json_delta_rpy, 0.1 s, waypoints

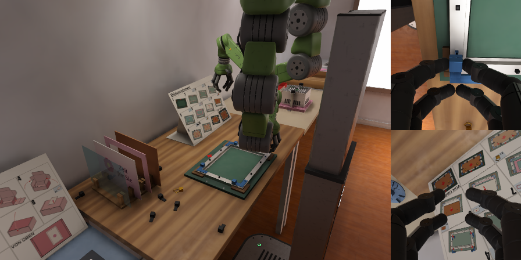R 518 -333 235, 12 -11 -99, 58 81 -1, 24, tips 18 -20 147, 18 20 147, -18 20 146, -18 -20 146. L 151 -124 69, -1 -15 -99, 100 0 -1, 12, tips 18 13 147, 18 -15 147, -18 -8 144, -18 8 144. Base. Camera -189 880 668, 54 -72 -44, -81 -58 -3

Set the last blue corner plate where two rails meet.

{"right": {"position": {"x": 0.6, "y": -0.6, "z": 0.3}, "rotation": {"roll": 0.1, "pitch": 0.1, "yaw": 0.1}, "thumb": {"thumb_x": 0.0, "thumb_y": -0.5, "thumb_z": 0.1}, "index": {"index_x": 0.0, "index_y": 0.7, "index_z": -0.3}, "middle": {"middle_x": 0.0, "middle_y": -0.3, "middle_z": 0.0}, "ring": {"ring_x": 0.0, "ring_y": 0.4, "ring_z": 0.1}}, "left": {"position": {"x": 0.1, "y": -0.1, "z": 0.0}, "grip": 0.00, "thumb": {"thumb_x": 0.0, "thumb_y": -4.1, "thumb_z": -1.0}, "index": {"index_x": 0.0, "index_y": 5.0, "index_z": -2.0}, "middle": {"middle_x": 0.0, "middle_y": -1.7, "middle_z": 0.5}, "ring": {"ring_x": 0.0, "ring_y": 1.7, "ring_z": 0.6}}, "base": {"forward": -0.5, "left": 0.3, "turn_left": 0.0}}
